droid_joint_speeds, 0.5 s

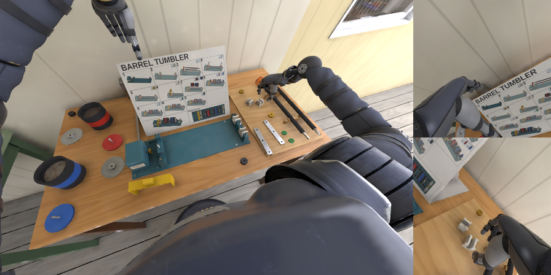R joints -7 66 15 95 75 -62 -13, 480 -524 905, 0 0 -100, 98 18 0, 27, tips 15 17 124, 15 76 125, 7 43 74, -10 40 67, -22 39 60. L joints 97 7 -66 76 56 -100 60, 610 -28 1179, 0 0 -100, -100 0 0, 96, tips 15 12 123, 21 -106 124, 4 -106 125, -13 -107 122, -28 -104 102. Torso joints 690. Base. Camera 112 -30 1387, 47 -22 -85, -43 -90 0

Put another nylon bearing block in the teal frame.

[0.02, -0.09, -0.12, -0.07, -0.08, 0.11, -0.06, 0.72, 0.000, 0.000, 0.000, 0.000, 0.000, 0.000, 0.000, 0.000, 0.000, 0.000, 0.000, 0.000, 0.000, 0.000, 0.000, 0.00, 0.00, 0.00, 0.00, 0.00, 0.00, 0.00, 0.00, 0.000, 0.000, 0.000, 0.000, 0.000, 0.000, 0.000, 0.000, 0.000, 0.000, 0.000, 0.000, 0.000, 0.000, 0.000, 0.000, 0.000, 0.000, 0.000]
